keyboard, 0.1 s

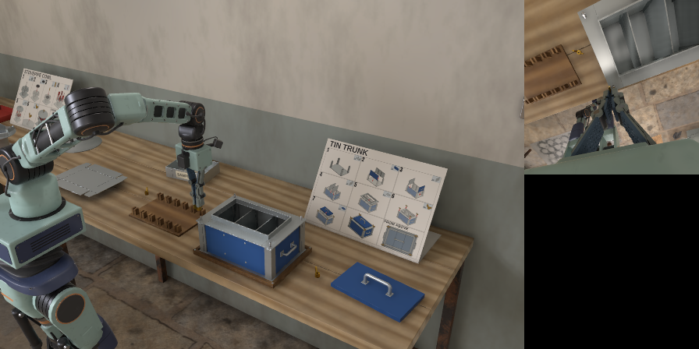R -214 776 1367, 0 100 1, 75 0 -67, 3. Base. Camera 972, -1 45 89, 100 3 0

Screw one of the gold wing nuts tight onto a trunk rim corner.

> d1 f2 s1 x3
